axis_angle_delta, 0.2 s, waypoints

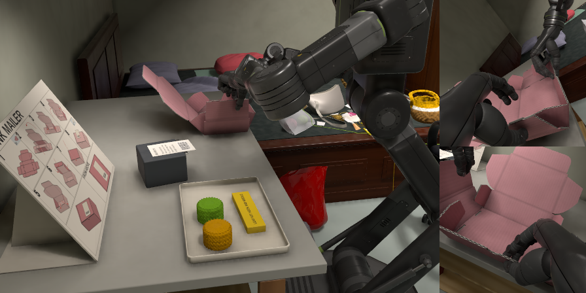R 339 -284 848, 8 41 -91, 96 22 18, 0, tips 15 39 123, 23 51 125, 7 52 123, -10 43 55, -22 42 50. L 371 -103 924, 16 -41 -90, -33 84 -44, 48, tips 15 -15 124, 24 -78 126, 6 -78 125, -10 -40 66, -22 -39 60. Base. Camera 354 1215 1333, 5 -92 -40, -100 -4 -3

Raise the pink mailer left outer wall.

right position: 0.0 0.0 -0.2; rotation: -0.32 0.90 0.29 0.3; thumb: 0.4 3.3 -1.7; index: -0.5 -2.0 -1.0; middle: -0.1 -0.9 -0.4; ring: 0.0 0.0 0.0; little: 0.0 0.0 0.0
left position: 1.2 -3.8 1.4; rotation: 0.37 0.19 -0.91 3.1; gripper: 4.6; thumb: 0.1 -0.2 0.0; index: 0.0 0.1 0.0; middle: 0.1 0.0 0.0; ring: 0.0 0.0 0.0; little: 0.0 0.0 0.0
base: 0.0 0.0 0.0
